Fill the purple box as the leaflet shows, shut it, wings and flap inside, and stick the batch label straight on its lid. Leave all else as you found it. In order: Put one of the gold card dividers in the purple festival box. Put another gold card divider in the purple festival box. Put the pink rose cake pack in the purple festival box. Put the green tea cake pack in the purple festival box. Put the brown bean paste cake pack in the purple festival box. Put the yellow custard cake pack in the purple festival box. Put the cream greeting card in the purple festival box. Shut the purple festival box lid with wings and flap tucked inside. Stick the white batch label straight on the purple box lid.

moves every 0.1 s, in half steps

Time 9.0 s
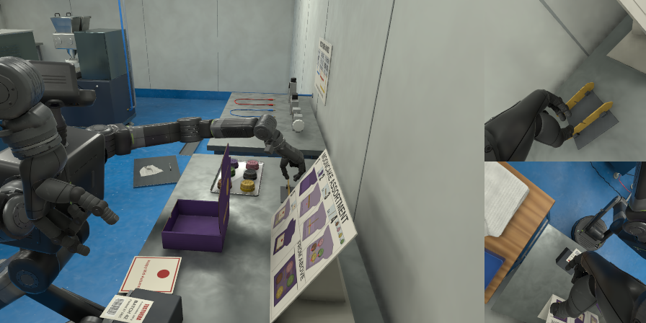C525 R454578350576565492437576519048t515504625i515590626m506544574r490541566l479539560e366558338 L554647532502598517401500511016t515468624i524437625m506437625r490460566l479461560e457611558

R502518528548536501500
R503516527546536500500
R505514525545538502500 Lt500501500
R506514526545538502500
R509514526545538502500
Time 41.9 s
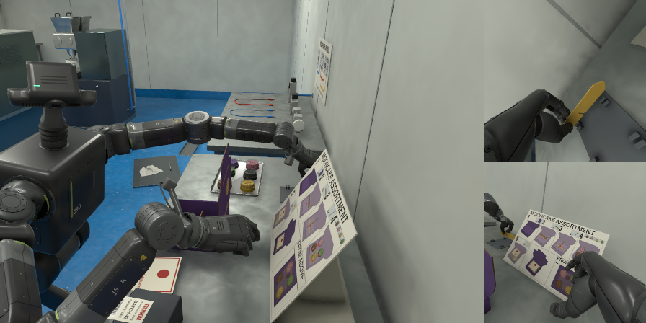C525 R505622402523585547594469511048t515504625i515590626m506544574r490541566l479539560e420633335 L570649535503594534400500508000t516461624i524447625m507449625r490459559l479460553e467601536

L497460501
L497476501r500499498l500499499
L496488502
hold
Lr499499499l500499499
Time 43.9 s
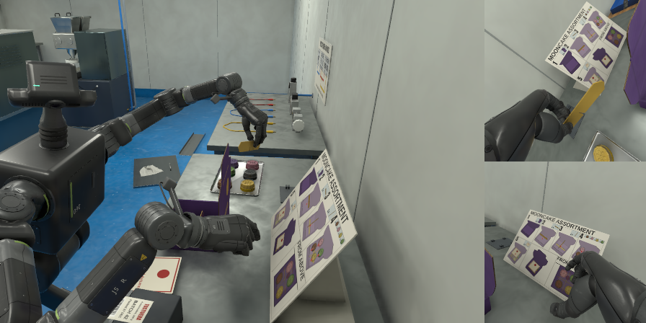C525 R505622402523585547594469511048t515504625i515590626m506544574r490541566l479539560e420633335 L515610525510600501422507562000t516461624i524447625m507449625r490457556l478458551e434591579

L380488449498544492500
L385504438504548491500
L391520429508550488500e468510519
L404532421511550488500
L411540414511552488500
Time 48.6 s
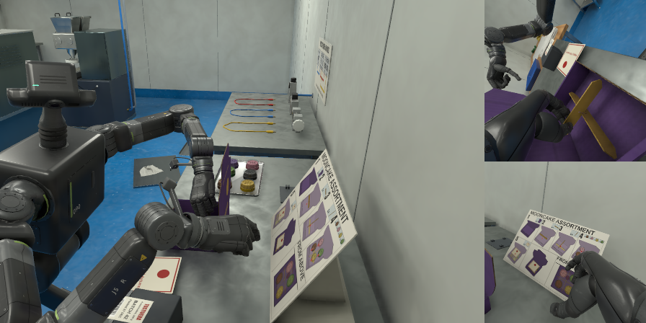C525 R505622402523585547594469511048t515504625i515590626m506544574r490541566l479539560e420633335 L482652469532594490520503598000t516461624i523447625m506450625r490457556l478458551e448604570

L497510501
L497510501
L497510501
L497510501m500506497
L497510501
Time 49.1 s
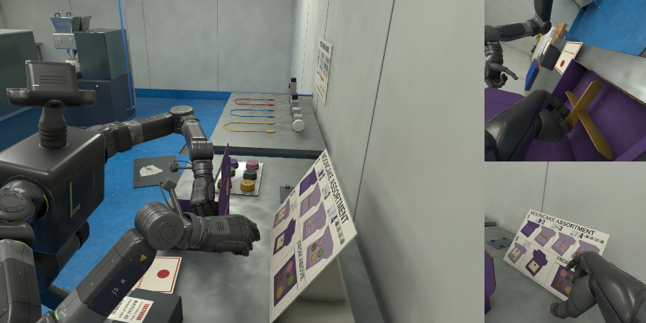C525 R505622402523585547594469511048t515504625i515590626m506544574r490541566l479539560e420633335 L481655469532594490520503598000t516461624i523447625m506450625r490457556l478458551e448605570

L500510500
L500508500
L499508502
L497506501
L497504501
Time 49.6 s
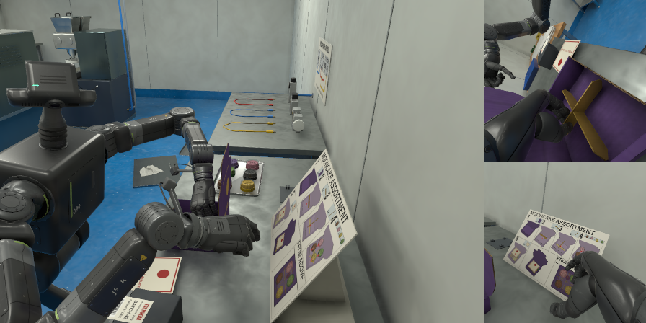C525 R505622402523585547594469511048t515504625i515590626m506544574r490541566l479539560e420633335 L481658469532594490520503598000t516461624i523447625m507449625r490457556l478458551e448607570

hold
hold
L499500502
Lt500492497i500503499m499505497
Lt500497499i500501500m500502499
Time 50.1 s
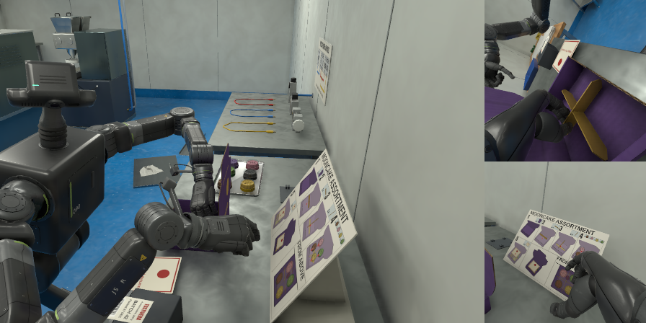C525 R505622402523585547594469511048t515504625i515590626m506544574r490541566l479539560e420633335 L481658469532594490520503598000t516461624i523447625m507449625r490457556l478458551e448607570

Lt500501500i500499500m500499500
Lt500501500i500499500m500499500
Lt500502500i500498500m500498500
Lt500502500i500497500m500497500
Lt500506500i500494500m500493500r500501501l500501501
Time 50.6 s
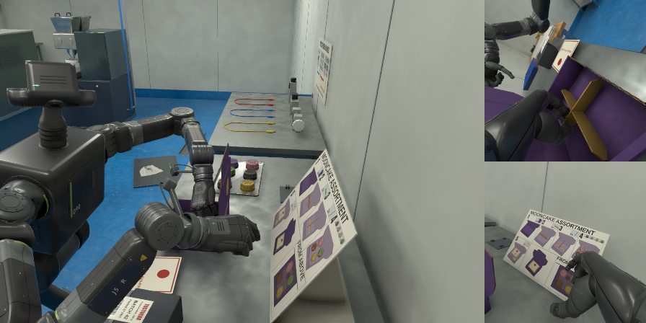C525 R505622402523585547594469511048t515504625i515590626m506544574r490541566l479539560e420633335 L481658469532594490520503598004t515464624i524443626m507446625r490457556l478458551e448607570

Lm500492500r500503503l500500503
Lt500503500r500502506l500501504
Lr500501504l501502506
Lr500500503
L497492501r500500502l500501502
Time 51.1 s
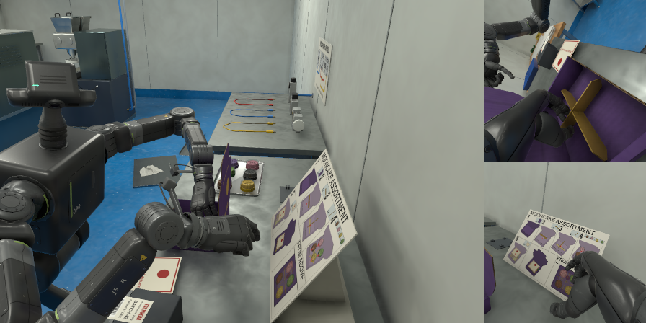C525 R505622402523585547594469511048t515504625i515590626m506544574r490541566l479539560e420633335 L481658469532594490520503598014t516468624i524439626m507439625r490460562l478460557e448607570

L497486501m499500500r500500502l500500502
L497472501r500500502e500484500
L499462502r500500502e499478502
L500448500r500500502e499476502
L500440500r500500502e499474497
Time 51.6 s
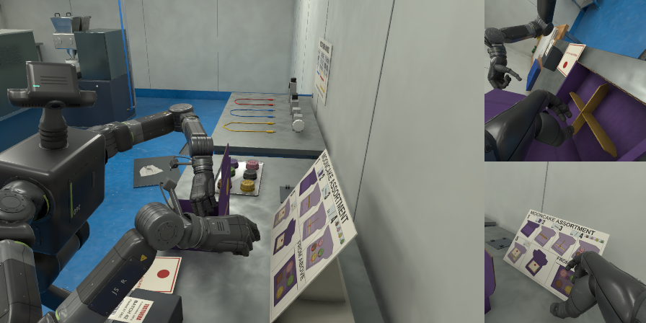C525 R505622402523585547594469511048t515504625i515590626m506544574r490541566l479539560e420633335 L482650469532594490520504598014t516468624i524439626m506439625r490460565l478460559e448603570

L497446501l501501501
L497462501
L497482501
L500492500
hold
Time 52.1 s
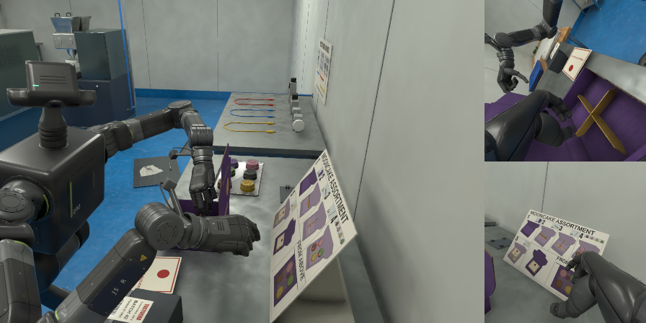C525 R505622402523585547594469511048t515504625i515590626m506544574r490541566l479539560e420633335 L481643469532594490520503598014t516468624i524439626m506439625r490460566l479461560e448600570

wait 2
Lt499501500i500497500
Lt499510502i499487502m500507494
Lt499526502i498471502m499518476
Lt500534501i496465500m500516461
Lt501533497i493470496m500508463
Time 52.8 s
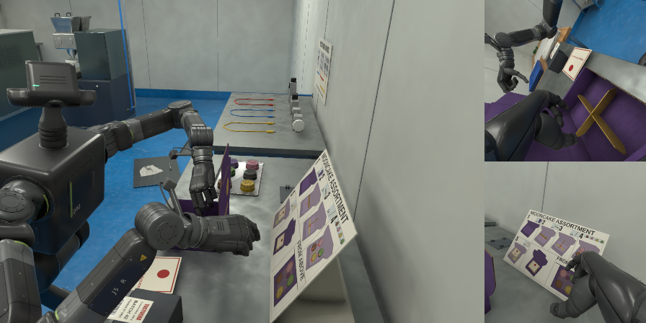C525 R505622402523585547594469511048t515504625i515590626m506544574r490541566l479539560e420633335 L481643469532594490520503598042t514490627i522411628m505456601r490460566l479461560e448600570

Lt501522496i494483496m501500475
Lm501500488
Li498496499
Lm500500497
R500498500501500496500 L495494507497500501500t499490501i499506501
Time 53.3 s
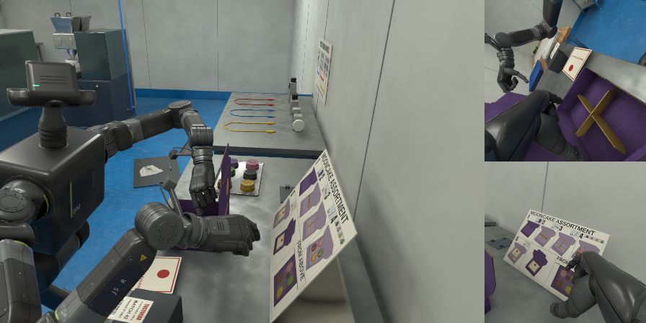C525 R505622402523585547594469511048t515504625i515590626m506544574r490541566l479539560e420633335 L481643469532594490520503598071t515512623i515395624m506457575r490460566l479461560e448600570

R502498497500502490500 L494488515491496503500t500485501i500510501
R506498495499506477500 L493476532480490508500t500489501i500512501
R513496492497510462500 L489464548468484512500t500495500
R517496490499510453500 L486458566460480516500t500495500i500501500l500500499
R518498488497510447500 L485456577458474519500t500490500i500504500m500500498r500499498l500499498
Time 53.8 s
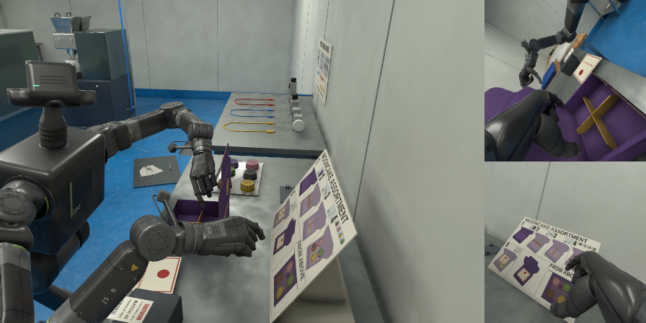C525 R509622400544578545585448507048t515504625i515590626m506544574r490541566l479539560e414638334 L479637477527593474510524597050t515498624i515409626m506456574r490460566l479461560e435604581

R516498484499506448500 L489462587464470521500t500498500i500499500m500501500r500499500l500499500
R514498480500498451500 L495470599471464524500t500496500i500505500m500500499r500500499l501500500
R513496475500492458500 L503478602481462528500t500504500i500499499m500500501r500500501l500500501
R509496472500488461500 L512484603490458532500m500500501
R504494469500486471500 L523490596499460536500t500504500r500500501
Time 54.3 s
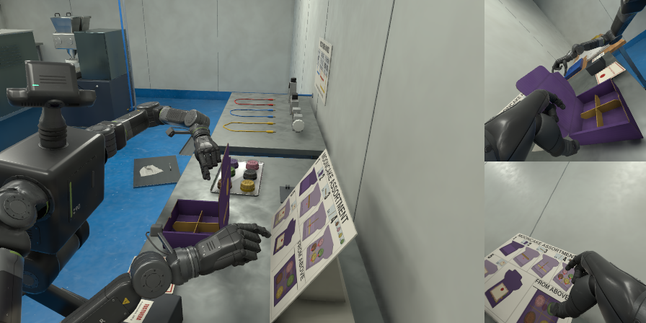C525 R514621395570555546558419509048t515504625i515590626m506544574r490541566l479539560e405644333 L479630501518590460473543586046t515495624i515411625m506456574r490460566l479461559e409607593

R499490466503488485500 L537494587506464538500i500499500
R496484463503494502500 L555498572509468543500
R492482463502498518500 L571504552509472547500e559490485
R488480460501500530500e478398468 L588508531505476549500e588486471
R482478459502500540500 L597512514499480548500
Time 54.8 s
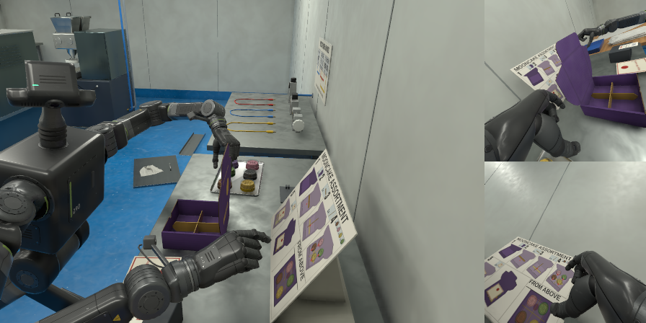C525 R513617386565557550561422510048t515504625i515590626m506544574r490541566l479539560e399623324 L493631518492594466438522575048t515497624i515410625m506457574r490460566l478461560e417606590

R477480462500502546500 L598516499492486543500
R471478468496500551500 L597518489486488539500
R473478469495502553500 L582516486485492533500
R472476471496500551500 L558510489487494523500
R477480474497502544500 L533504494492496512500
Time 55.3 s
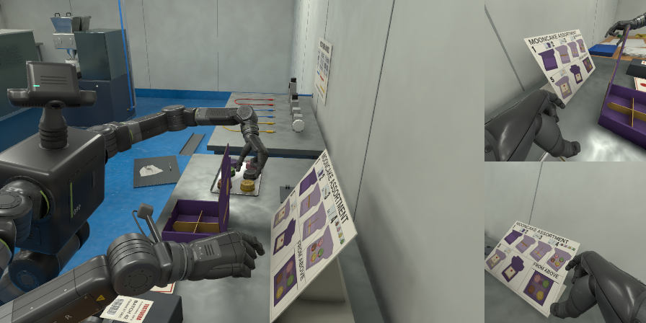C525 R506614377536580548588454510048t515504625i515590626m506544574r490541566l479539560e399614323 L514634515466583455427507568048t515497624i515410625m506457574r490460566l478461560e440607577

R481486482497500532500
R487492491498500520500 L500498500
hold
R498498499
hold
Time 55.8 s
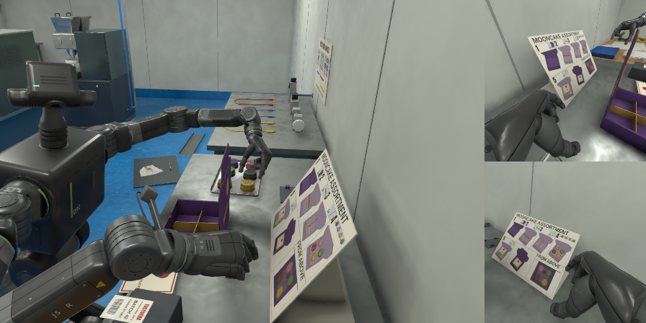C525 R503612375522585547594469511048t515504625i515590626m506544574r490541566l479539560e403612324 L515635515466582454426507567048t515497624i515410625m506457574r490460566l478461560e441607576

hold
hold
hold
B497501500
B487506500
B474512500
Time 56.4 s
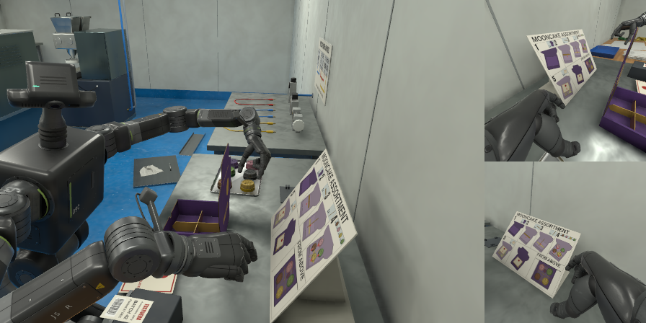C525 R501613376522585548595470511048t515504625i515590626m506544574r490541566l479539560e401612325 L513635516465582454426506567048t515497624i515410625m506457574r490460566l478461560e439607577

B461518500
B451522500
B445525500
B445525501
B449523501
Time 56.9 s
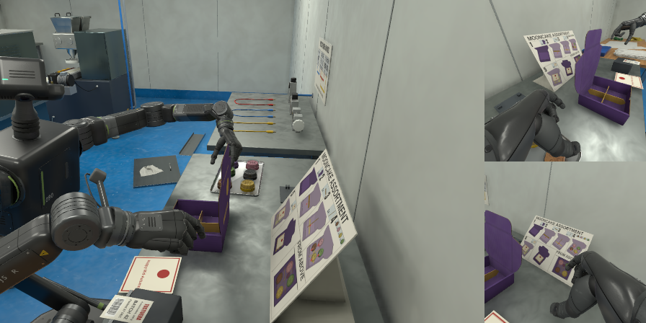C525 R474612391523585547594469511048t515504625i515590626m506544574r490541566l479539560e377612338 L486634532466582453426507567048t515497624i515410625m506457574r490460566l478461560e415607591

B457520500
B468515500
B481508500
hold
hold
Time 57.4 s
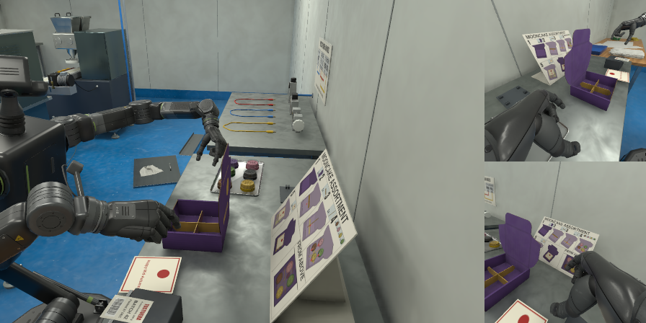C525 R463612398523585547594469511048t515504625i515590626m506544574r490541566l479539560e363612346 L475634538466582453426507567048t515497624i515410625m506457574r490460566l478461560e401607598

hold
hold
hold
hold
hold
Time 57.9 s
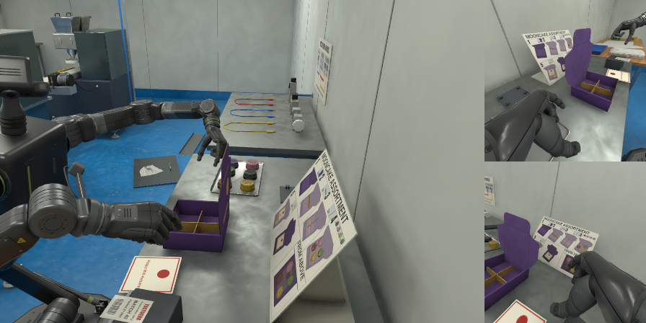C525 R463612397523585547594469511048t515504625i515590626m506544574r490541566l479539560e363612346 L475634538466582454426507567048t515497624i515410625m506457574r490460566l478461560e402607598

hold
L505498511505498496500
R497498501 L511498522513494492500
L520496541525488485500
L529498554532484481500
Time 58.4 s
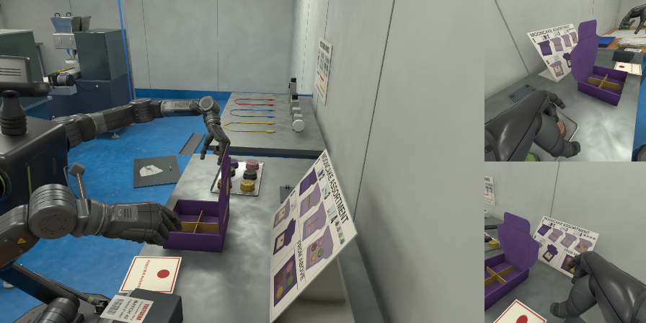C525 R463612397522585547594469511048t515504625i515590626m506544574r490541566l479539560e363612346 L479635544474589462423505563048t515497624i515410625m506457574r490460566l478461560e401605599

L538500565539480478500
L544504569542478478500
L550504571545478477500
L555504572546476479500e508476491
L559502570545476480500e516470484
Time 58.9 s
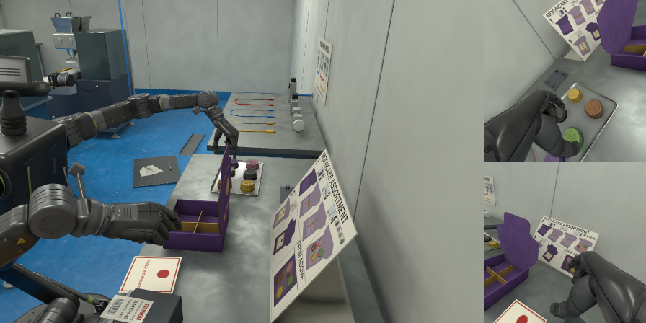C525 R463612397522585547594469511048t515504625i515590626m506544574r490541566l479539560e363612346 L492637562495600494412499548048t515497624i515410625m506457574r490460566l478461560e400601599

L562504569544474482500e522476479
L565506571545472485500
L568508571543470486500
L572508569542468485500
L570510568539468486500
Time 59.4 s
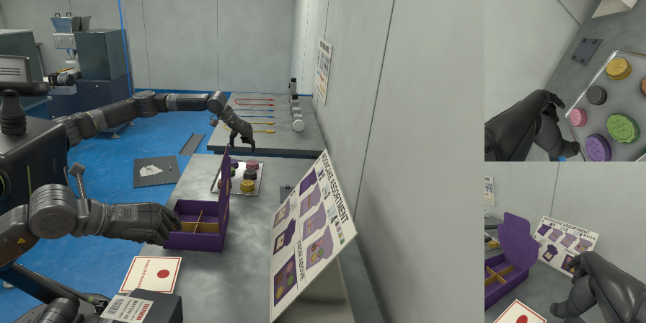C525 R463612397522585547594469511048t515504625i515590626m506544574r490541566l479539560e363612346 L510639582504595531403497523048t515497624i515410625m506457574r490460566l478461560e408596591

L561516556535472488500
L547524545527476489500
R497496501 L528528527517484493500
L511526515
L501516506503498499500
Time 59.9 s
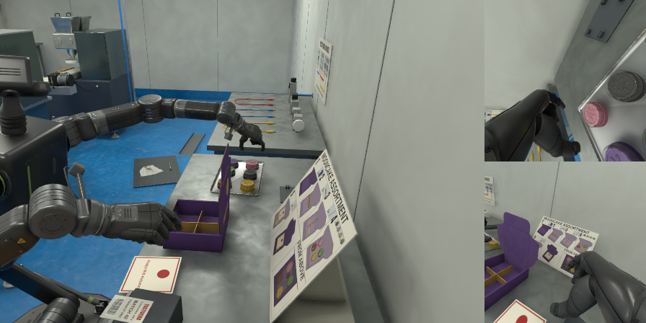C525 R463612397522585547594469511048t515504625i515590626m506544574r490541566l479539560e363612346 L519644591504588547400500508048t515497624i515410625m506457574r490460566l478461560e415599583

hold
L498498499
hold
hold
L499502487
L500508476t500497500i500504500e507496490
